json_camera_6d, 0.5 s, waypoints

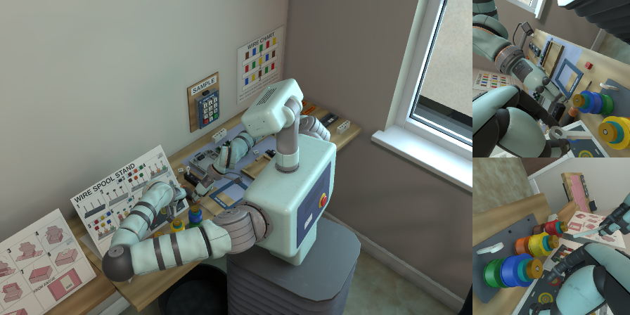R -135 147 1778, -27 52 81, -69 48 -54, 20, tips 13 17 104, 13 62 105, 5 37 63. L -210 160 1660, -28 51 82, -70 48 -53, 8, tips 13 -25 104, 13 -53 105, 6 -38 53. Base. Camera 1441, 0 -74 -67
{"right": {"position": [-0.135, 0.147, 1.778], "rotation": [0.669, 0.708, -0.225, -0.692, 0.482, -0.538], "gripper": 0.020, "thumb": [0.013, 0.017, 0.104], "index": [0.013, 0.062, 0.105], "middle": [0.005, 0.037, 0.063]}, "left": {"position": [-0.210, 0.160, 1.660], "rotation": [0.661, 0.717, -0.221, -0.698, 0.480, -0.531], "gripper": 0.008, "thumb": [0.013, -0.025, 0.104], "index": [0.013, -0.053, 0.105], "middle": [0.006, -0.038, 0.053]}, "base": [0.000, 0.000, 0.000]}

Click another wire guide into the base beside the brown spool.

{"right": {"position": [-0.167, 0.080, 1.878], "rotation": [0.664, 0.712, -0.230, -0.698, 0.478, -0.534], "gripper": 0.020, "thumb": [0.013, 0.017, 0.104], "index": [0.013, 0.062, 0.105], "middle": [0.005, 0.037, 0.063]}, "left": {"position": [-0.232, 0.246, 1.624], "rotation": [0.662, 0.715, -0.227, -0.699, 0.478, -0.532], "gripper": 0.000, "thumb": [0.014, -0.034, 0.102], "index": [0.014, -0.043, 0.102], "middle": [0.006, -0.038, 0.053]}, "base": [0.000, 0.000, 0.000]}
